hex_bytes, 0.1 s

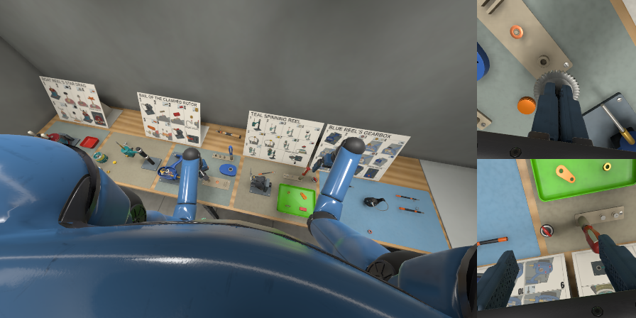R 435 732 332, 0 100 0, -98 0 21, 94. L -212 844 357, 0 100 0, -88 0 -47, 6. Base. Camera 936, 0 88 48, 100 0 0

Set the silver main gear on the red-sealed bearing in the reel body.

8008008008008008000007658CC7817F681B802F56800800800
